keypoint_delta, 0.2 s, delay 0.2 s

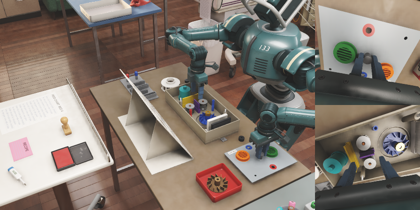R 151 890 1310, 0 100 -1, 39 -1 -92, 59. L 381 968 971, 0 100 0, -90 0 -44, 21. Base. Camera 1008, -2 59 81, 100 4 0

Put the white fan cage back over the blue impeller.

R447501601497499511505500492 L499500500520499509483499491 B500500500
